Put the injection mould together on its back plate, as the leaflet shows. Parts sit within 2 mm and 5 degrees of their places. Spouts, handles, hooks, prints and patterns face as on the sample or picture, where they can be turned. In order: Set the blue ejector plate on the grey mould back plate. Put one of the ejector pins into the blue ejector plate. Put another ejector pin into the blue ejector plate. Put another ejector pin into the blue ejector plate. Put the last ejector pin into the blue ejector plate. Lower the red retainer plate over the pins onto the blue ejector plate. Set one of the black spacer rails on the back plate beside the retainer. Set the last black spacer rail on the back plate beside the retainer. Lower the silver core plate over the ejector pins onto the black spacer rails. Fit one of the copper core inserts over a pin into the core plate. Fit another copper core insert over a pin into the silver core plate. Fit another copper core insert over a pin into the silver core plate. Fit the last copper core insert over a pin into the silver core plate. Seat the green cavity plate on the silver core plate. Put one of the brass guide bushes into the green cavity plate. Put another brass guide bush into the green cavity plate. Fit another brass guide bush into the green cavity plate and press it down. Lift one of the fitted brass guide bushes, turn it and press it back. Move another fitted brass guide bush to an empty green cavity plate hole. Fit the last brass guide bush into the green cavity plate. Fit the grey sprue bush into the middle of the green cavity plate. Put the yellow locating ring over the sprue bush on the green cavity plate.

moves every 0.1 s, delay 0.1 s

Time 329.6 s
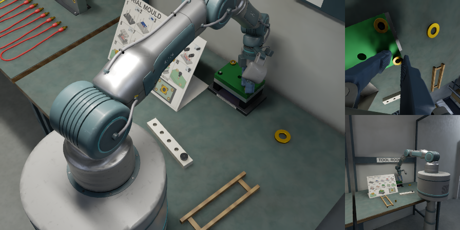C552 R570764480504595470515469406028e522641442

R500492498501501500500
R499487498502502500500
R499485499504503500500
R499489503509506500500
R499496506514509500500
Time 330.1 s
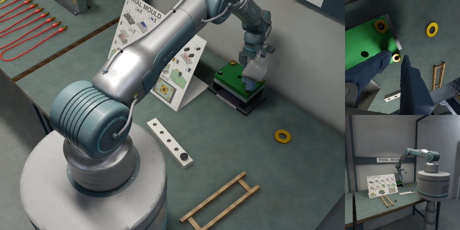C552 R570760480503597476511475404028e522634440

R498501507516511500500
R498501508516511500500
R499503506513508500500
R499505504509506500500
R499507502505503501500
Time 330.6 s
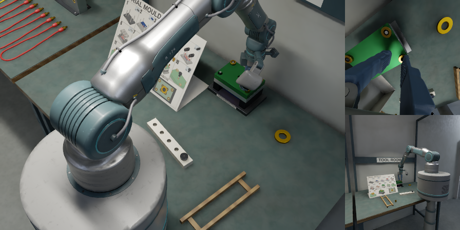C552 R569762484500600499494499400028e525627436

R499508500
R499508499
R499511498
R499515498
R499516498
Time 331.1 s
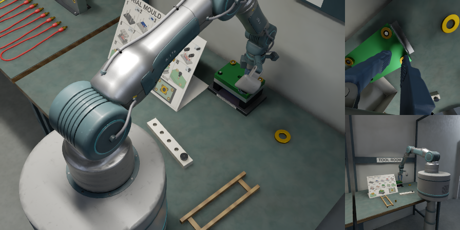C552 R569764484500600501494501400028e526630436

R499518498
R499518499
R499518499
R499519499
hold
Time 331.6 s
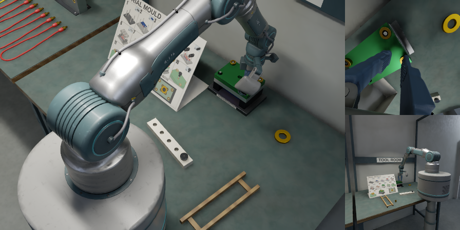C552 R569765484500600500494500400028e526632437

hold
R499516499
R499511499
R499501498
R499492498500501500503
R499486498500505499500
R498482497499510499500
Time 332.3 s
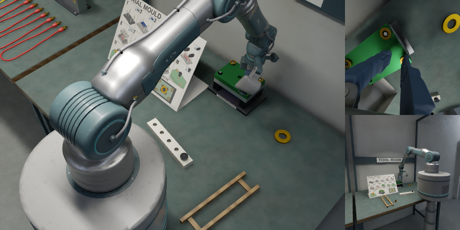C552 R570764484499600500493500400029e525629436

R498487497498515500500
R499493498498518501500
R501498500498520501500
R502498500498520501500
R501498500498520501500
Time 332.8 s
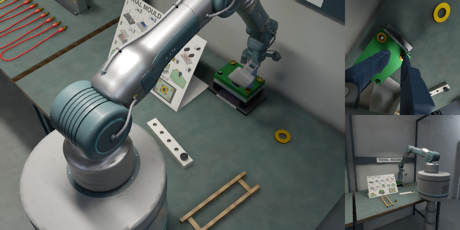C552 R570760484499600497464497407031e525628436

R501497500498520501500
R501498501498520502500
R502498501498520502500
R502498502498520502500
R502498502498520502500
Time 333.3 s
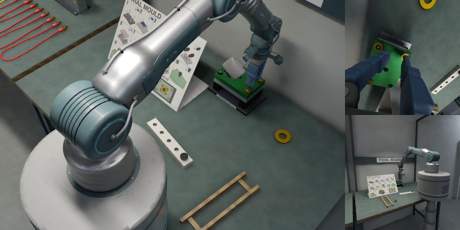C552 R571760485494600494432492428031e526631436

R502499502498520502500
R502499502499520502500
R502498504499520502500
R502499504499520502500
R502499504499520502500
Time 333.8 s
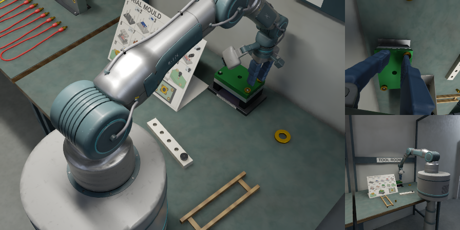C552 R572760487489599494413487453031e528637436

R503499504500520502500
R503499505500520503500
R503500505500520503500
R503500505500520503500
R503500505500520502500
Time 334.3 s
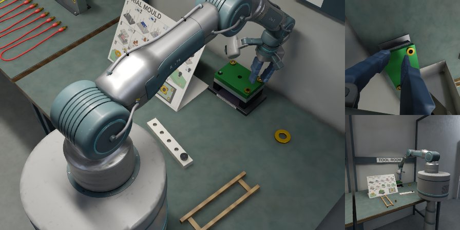C552 R574760490482598498402482491031e530642435

R503500505500520502500
R503500506500520502500
R503500507501520502500
R503501507501520503500
R504500507501520503500
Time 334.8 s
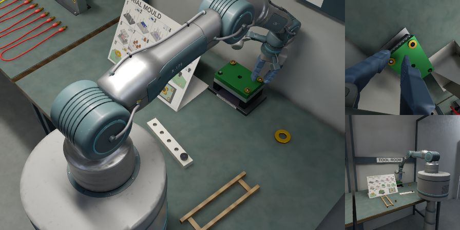C552 R576761494479598505406478525031e532646434

R504501506501520502500
R504501506502520502500
R503502507502520502500
R503502506502519502500
R502501506501516501500
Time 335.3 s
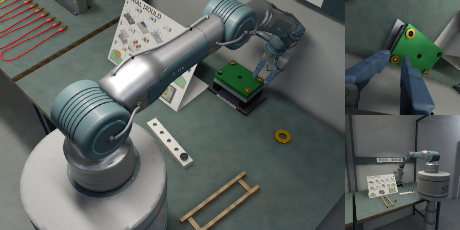C552 R579762497478596515421474556031e534649433

R502500504501511501500
R501499502501507500500
R500499500
hold
R499498499500500500500
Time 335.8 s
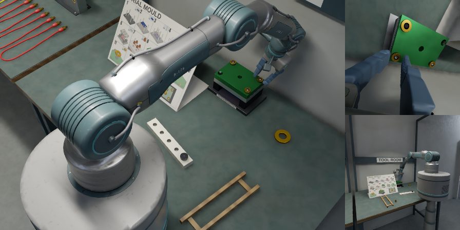C552 R580763499480596518429473564031e534648432

hold
R498499499
R498499499
hold
R498498500
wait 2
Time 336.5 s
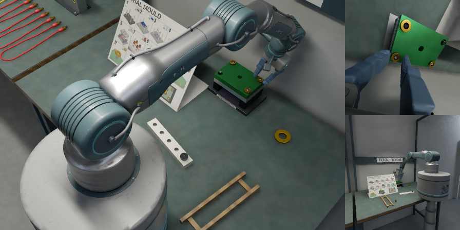C552 R580763499479596518429473564031e534649433

hold
R499500499
R499502498
R499504498
R499505498
R499506498
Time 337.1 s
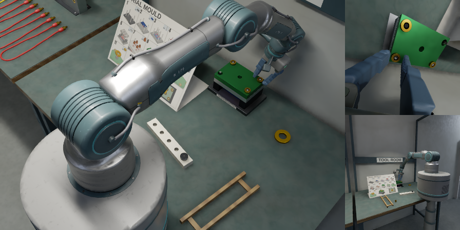C552 R580765499479596518429473564031e534650433

R499506498
R499505499
R499502499
R499500499
hold
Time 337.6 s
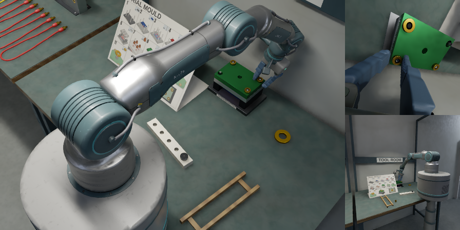C552 R580767499479596518429473564031e534653433

R499499499500499499487
hold
R498498499500500500500
hold
hold
hold
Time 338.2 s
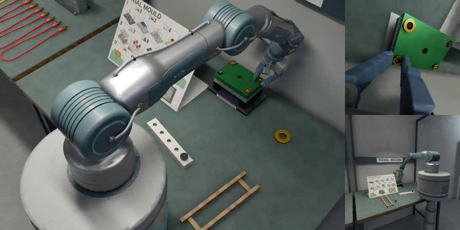C552 R580767499480596518428473564023e534653433

R499500499500500500492
hold
hold
R498498499
R498497499
